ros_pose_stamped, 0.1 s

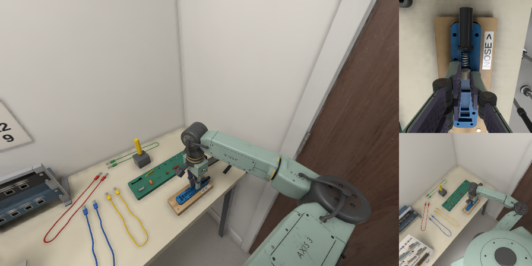R 610 -127 51, 0 0 -100, -91 -41 0, 11. Base. Camera 240 -27 567, 79 -25 -57, -30 -95 0
pose: {position: {x: 0.6095, y: -0.1270, z: 0.0511}, orientation: {x: -0.841, y: 0.542, z: -0.002, w: 0.001}}
gripper: {position: 0.0106}
base: {forward: 0.0000, left: 0.0000, turn_left: 0.000}

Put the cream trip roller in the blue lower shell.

pose: {position: {x: 0.6095, y: -0.1270, z: 0.0459}, orientation: {x: -0.841, y: 0.542, z: -0.002, w: 0.001}}
gripper: {position: 0.0000}
